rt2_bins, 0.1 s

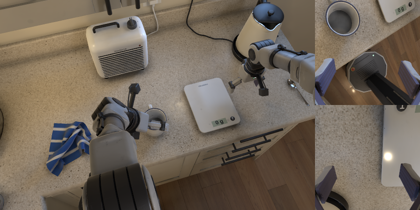R 680 -248 89, 0 0 -100, 0 100 0, 96. L 574 147 211, 8 -47 -88, -47 -79 38, 96. Camera 262 216 992, 43 -12 -89, -28 -96 0

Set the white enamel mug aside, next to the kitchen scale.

0 128 128 128 128 128 128 0 133 122 120 120 114 122 0
